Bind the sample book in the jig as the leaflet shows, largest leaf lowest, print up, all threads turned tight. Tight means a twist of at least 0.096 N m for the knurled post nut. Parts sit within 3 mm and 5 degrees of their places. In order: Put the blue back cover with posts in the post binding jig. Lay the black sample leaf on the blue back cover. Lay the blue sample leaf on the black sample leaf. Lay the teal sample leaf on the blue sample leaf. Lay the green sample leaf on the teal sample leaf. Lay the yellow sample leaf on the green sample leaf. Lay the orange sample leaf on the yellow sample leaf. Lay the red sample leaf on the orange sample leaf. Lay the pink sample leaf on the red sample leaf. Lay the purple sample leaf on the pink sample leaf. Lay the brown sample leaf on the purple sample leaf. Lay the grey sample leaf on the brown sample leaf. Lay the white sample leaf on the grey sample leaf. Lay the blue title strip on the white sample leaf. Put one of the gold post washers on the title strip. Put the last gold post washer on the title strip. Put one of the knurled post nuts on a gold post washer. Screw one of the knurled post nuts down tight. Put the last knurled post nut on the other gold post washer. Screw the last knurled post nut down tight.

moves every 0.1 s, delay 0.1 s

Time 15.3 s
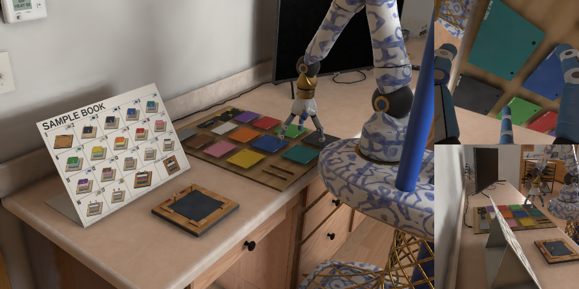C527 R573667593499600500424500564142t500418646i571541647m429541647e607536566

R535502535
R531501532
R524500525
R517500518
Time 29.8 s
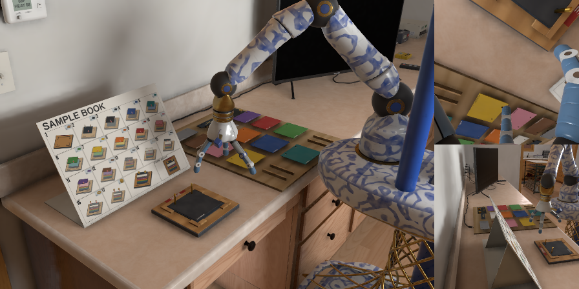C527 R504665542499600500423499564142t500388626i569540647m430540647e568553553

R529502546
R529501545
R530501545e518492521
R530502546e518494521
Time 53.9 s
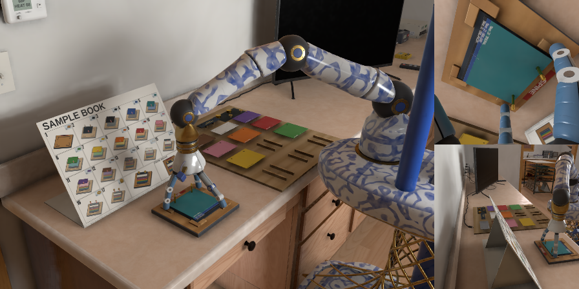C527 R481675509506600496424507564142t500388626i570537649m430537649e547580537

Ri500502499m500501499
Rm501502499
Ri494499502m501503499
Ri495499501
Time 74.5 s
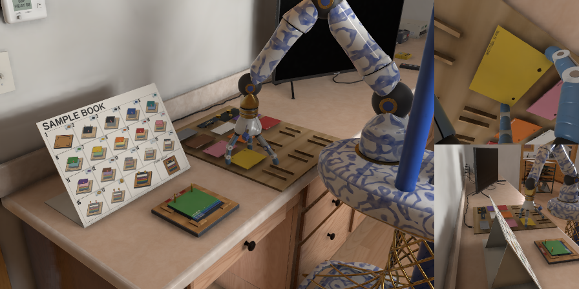C527 R524676575500600500423500564142t500388626i561532649m438532649e576551571

R500477501
R500477501
R500480500
R500488500
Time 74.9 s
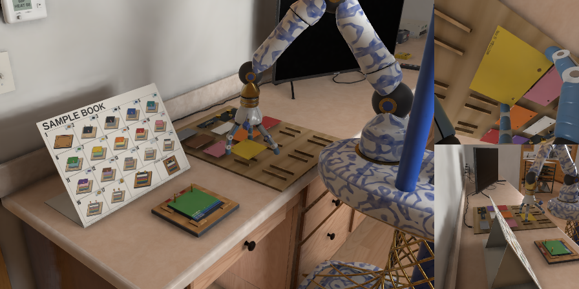C527 R524666575500600500423500564142t500388626i561532649m438532649e582547569

R500496500
hold
hold
R494500490500500499500
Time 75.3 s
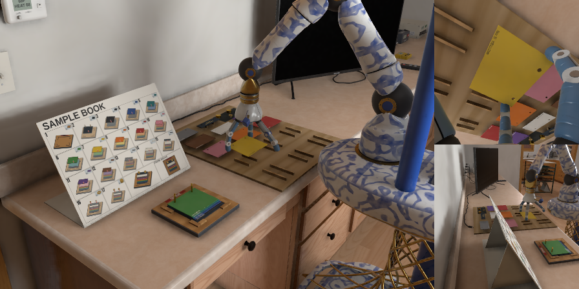C527 R524665575500600500423500564142t500388626i561532649m438532649e582546568

R486499479
R479499468
R476499462499500500500
R474498459499500500500
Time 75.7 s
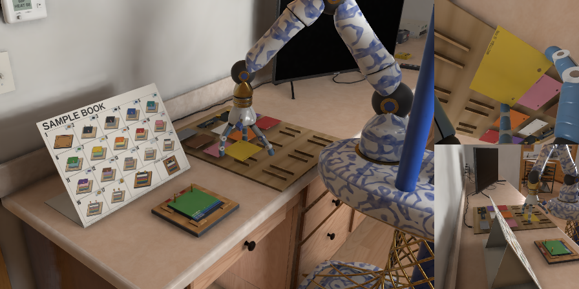C527 R517665565501600500423501564142t500388626i561532649m438532649e578548565

R473498458
R472498457499500500500e480513487
R473499458
R474499459499500500500
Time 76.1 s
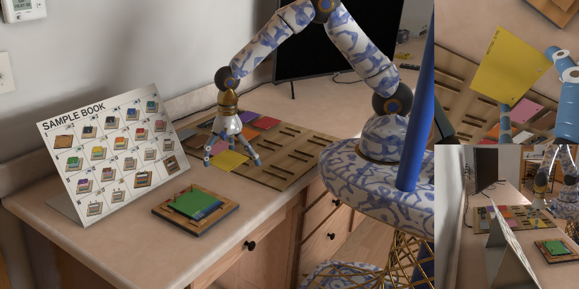C527 R504664544502600499423503564142t500388626i561532649m438532649e567554557

R474498458
R473498458
R473499459500500500500
R474501459499500500500
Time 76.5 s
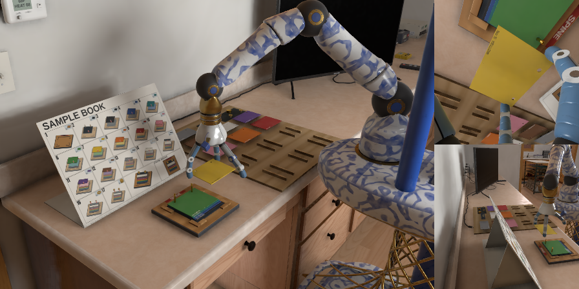C527 R494663528503600498423503564142t500388626i561532649m438532649e561560551

R474502460499500500500
R478504466
R484506474
R490507484
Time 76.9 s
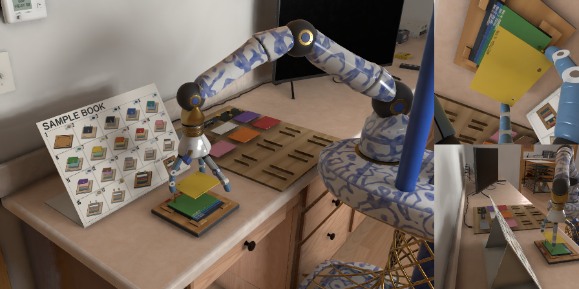C527 R483665512504600498424505564142t500388626i561532649m438532649e552571541

R495507492
R498506498
R500505500
R500504500
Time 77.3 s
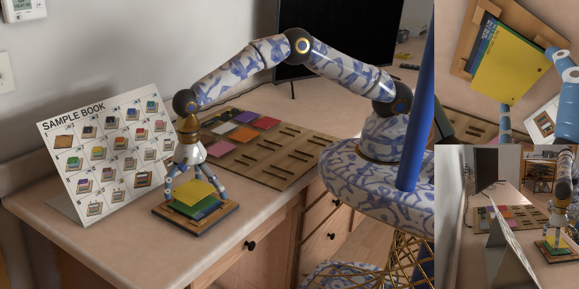C527 R481668509503600497424504564142t500388626i561532649m438532649e550576538

R500503500
R500502500
R501502501
R501502501
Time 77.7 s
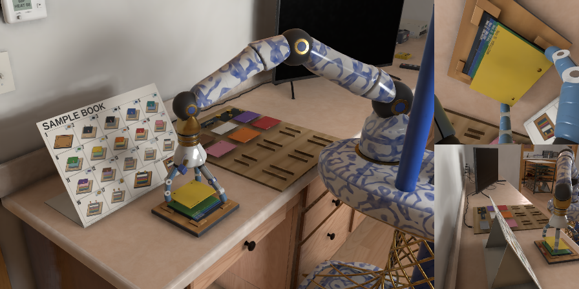C527 R481669509503600497423504564142t500388626i561532649m438532649e549576538

hold
hold
hold
hold
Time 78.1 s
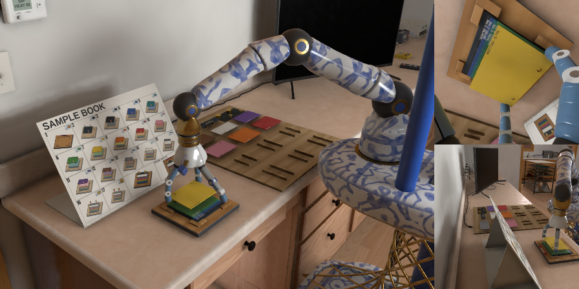C527 R481670509503600497423504564142t500388626i561532649m438532649e549576538

R500501499
R500503499
R500503500
R500503500
R500502500
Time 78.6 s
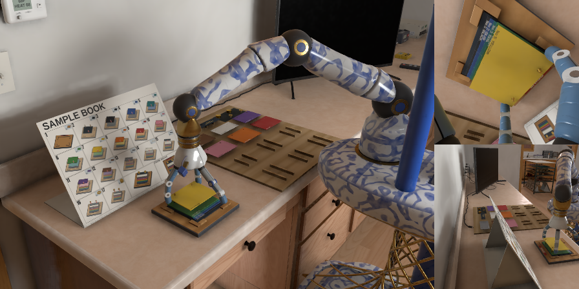C527 R481671509503600497423504564142t500388626i561532649m438532649e549577538

R500502500
hold
hold
hold
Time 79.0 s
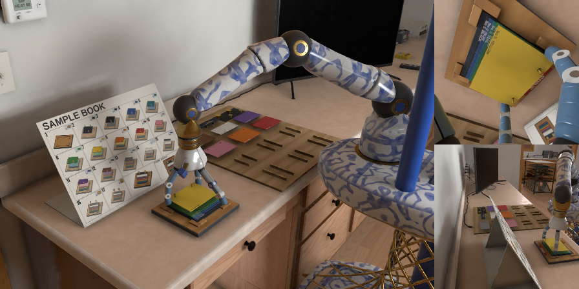C527 R481672509503600497423504564142t500388626i561532649m438532649e549577538

R500502500
R500504500
R500505500
R500505500500499500500
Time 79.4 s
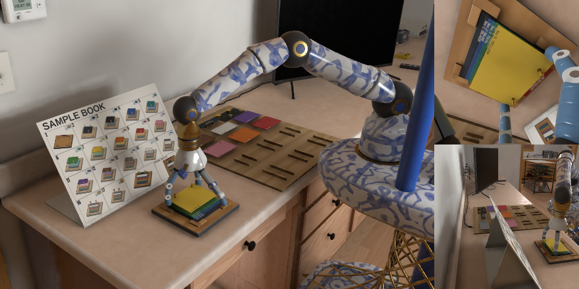C527 R481673509503600497423504564142t500388626i561532649m438532649e548578538

hold
hold
hold
hold
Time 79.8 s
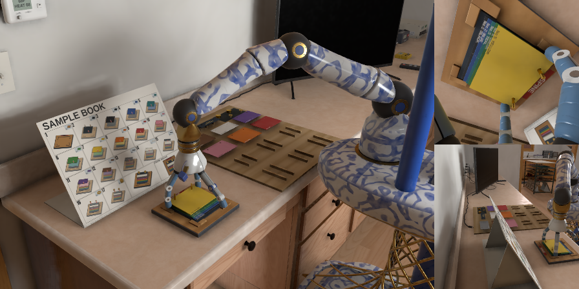C527 R481674509503600497423504564142t500388626i561532649m438532649e548578538

Ri503501501m497501501
Ri500500502m500500502
Ri498499502m502499502
Ri501501501m501500502
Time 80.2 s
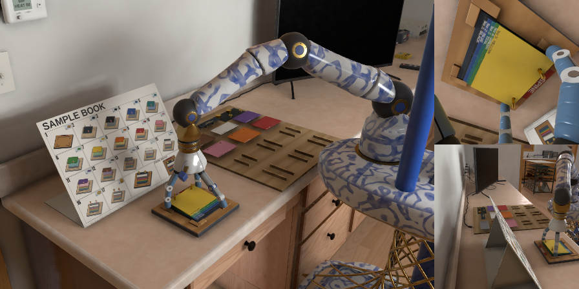C527 R481674509503600497423504564142t500388626i563533650m436533650e548578538

Ri504503500m498502501
Ri507505498m494504499
Rm493505497
Ri503503498m496504497
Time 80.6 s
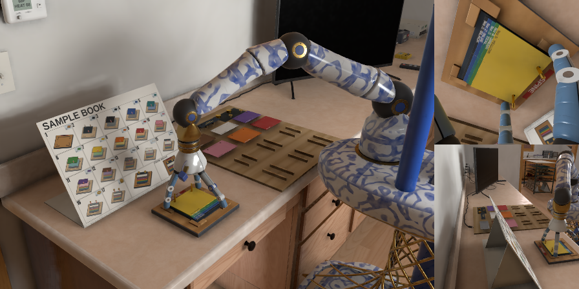C527 R481674509503600497423504564142t500388626i568536650m433535650e548578538

Ri501503498m496505497
Rm499503498
Rm501501499
Ri500501499
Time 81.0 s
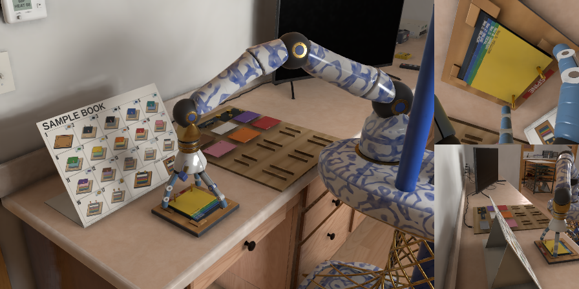C527 R481674509503600497423504564142t500388626i569539648m429540647e548578538

hold
R500496500
R500492500
R500485500501500501500
R501480500501501502500
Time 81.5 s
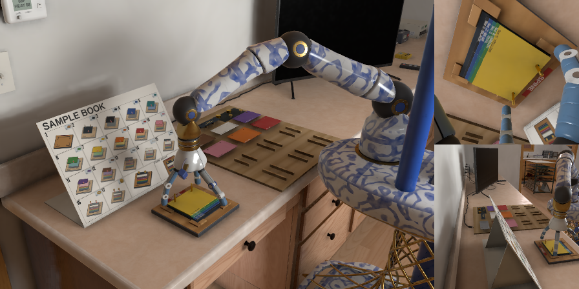C527 R481670509503600498423503564142t500388626i569540647m431539647e549576537

R503480498502501502500
R504483497502500502500
R503490498
R501497500
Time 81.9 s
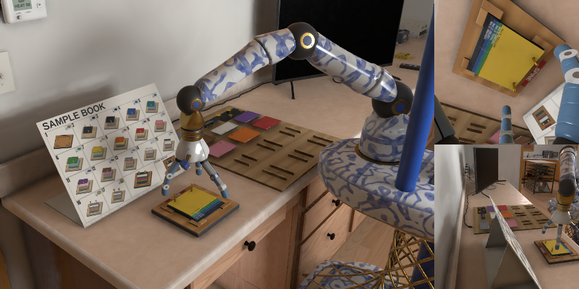C527 R482664508500600500423500564142t500388626i569540647m431539647e552572536

hold
hold
R505500512
R509501525e506488518
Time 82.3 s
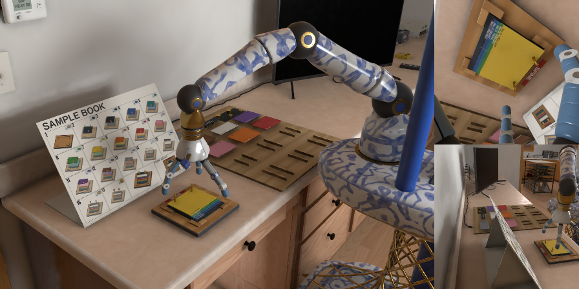C527 R482664509500600500423500564142t500388626i569540647m431539647e552571536

R514500537e509484525
R517501544
R519501546
R519501547
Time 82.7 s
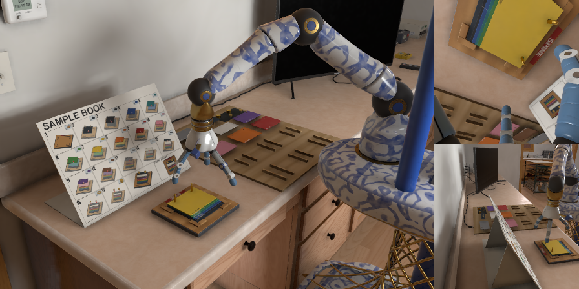C527 R489664525499600500423500564142t500388626i569540647m431540647e557564546

R519501549
R519501548
R518502547500500499500
R518502548
